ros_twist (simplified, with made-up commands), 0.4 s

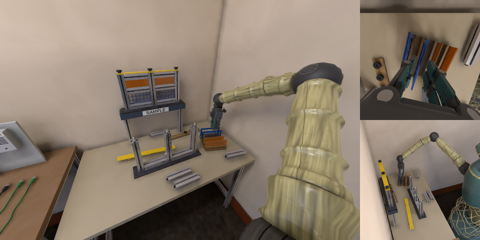R 682 -707 148, 0 0 -100, -92 40 0, 28. Base. Head -31 30. Camera 128 -48 679, 74 -44 -50, -51 -86 0

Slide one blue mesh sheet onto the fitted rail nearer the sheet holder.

twist: {linear: {x: -0.004, y: 0.000, z: -0.040}, angular: {x: 0.00, y: 0.00, z: 0.00}}
gripper: {position: 0.028}
cmd_vel: {linear: {x: 0.000, y: 0.000}, angular: {z: 0.000}}
head: {pan: 0.00, tilt: 0.00}
